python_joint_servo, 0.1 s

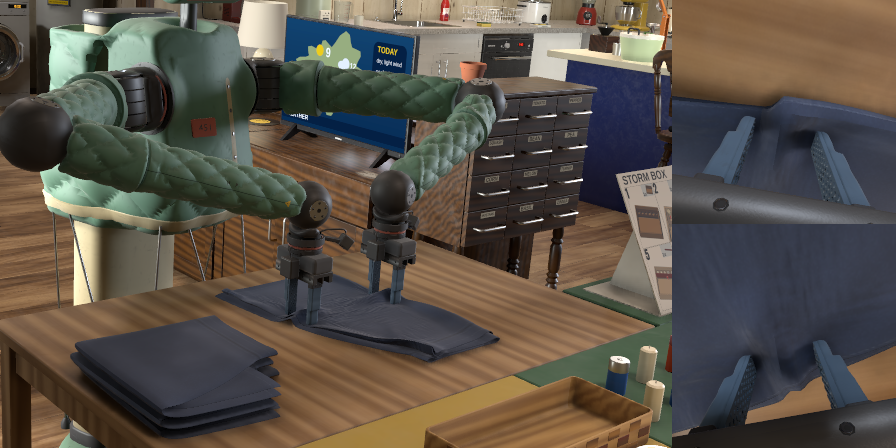R joints 100 59 -114 125 85 -74 -11, 616 -269 17, 0 0 -100, 97 -24 0, 52. L joints 93 23 -105 109 -92 76 -18, 666 -59 17, 0 0 -100, 97 -24 0, 52. Torso joints 572. Base. Camera 1677 -1735 694, -54 80 -27, 81 58 7
right.servo_j([1.742, 1.030, -1.993, 2.183, 1.476, -1.292, -0.183])
right.gripper.move(0.052)
left.servo_j([1.624, 0.406, -1.827, 1.899, -1.612, 1.332, -0.316])
left.gripper.move(0.052)
torso.move(0.572)
base.move(0.000, 0.000, 0.000)

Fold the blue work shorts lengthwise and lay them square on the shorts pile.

right.servo_j([1.740, 1.030, -1.994, 2.181, 1.474, -1.291, -0.185])
right.gripper.move(0.047)
left.servo_j([1.622, 0.406, -1.829, 1.900, -1.614, 1.331, -0.315])
left.gripper.move(0.047)
